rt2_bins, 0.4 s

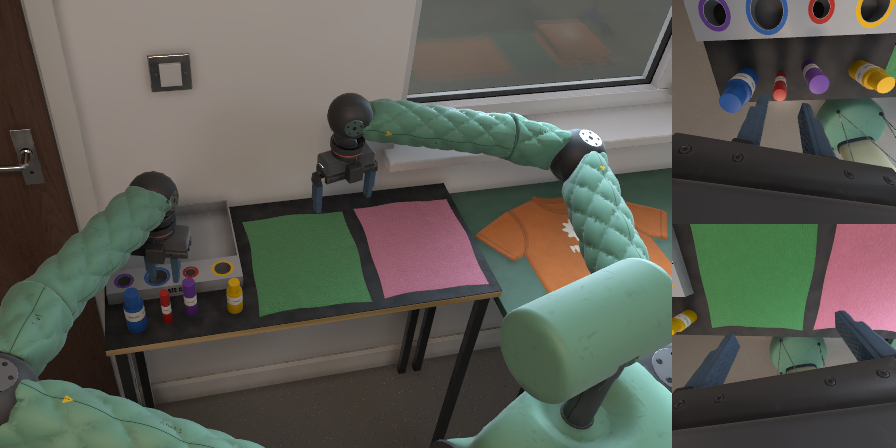R 745 -37 218, 0 0 -100, 0 -100 0, 110. L 765 352 139, 0 0 -100, -50 -87 0, 35. Base. Camera -204 567 1188, 62 -39 -68, -48 -88 7

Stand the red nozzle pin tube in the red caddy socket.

0 128 128 128 128 128 128 0 128 131 117 128 128 128 174 128 128 128
